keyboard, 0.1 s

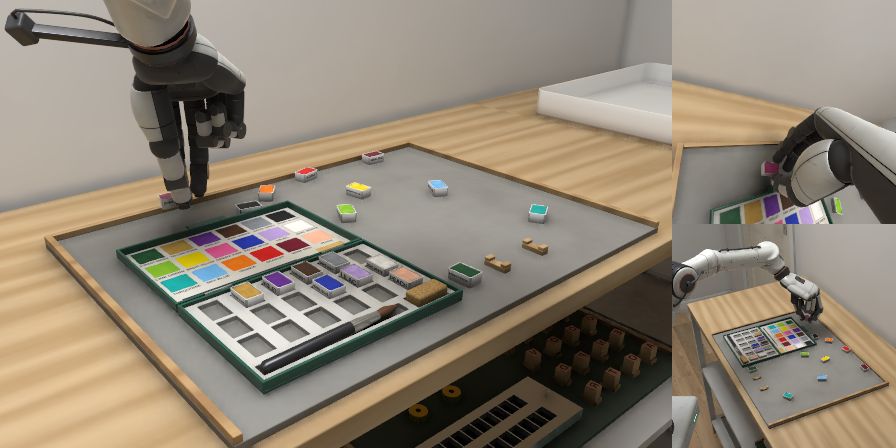R -180 275 729, 3 100 3, 0 -3 100, 13, tips 21 50 176, 34 86 178, 9 83 177, -14 58 84, -31 58 76. Base. Camera 339, 0 41 91, 100 1 0

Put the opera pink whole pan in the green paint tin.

> d9 r3 s12 q7 l1 x13
